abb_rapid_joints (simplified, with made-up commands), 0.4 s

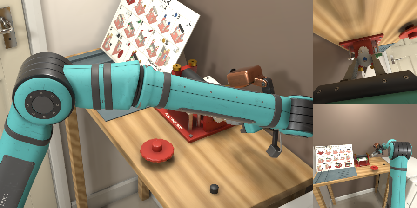R joints 32 19 87 51 105 -119, 731 -221 102, 5 85 -52, -100 5 0, 38. Base. Camera -31 -902 837, 49 66 -57, 81 -59 0
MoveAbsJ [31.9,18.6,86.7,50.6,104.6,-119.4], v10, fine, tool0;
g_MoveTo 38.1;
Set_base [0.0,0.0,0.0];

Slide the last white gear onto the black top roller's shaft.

MoveAbsJ [31.4,18.0,90.6,60.2,104.5,-117.4], v100, fine, tool0;
g_MoveTo 27.1;
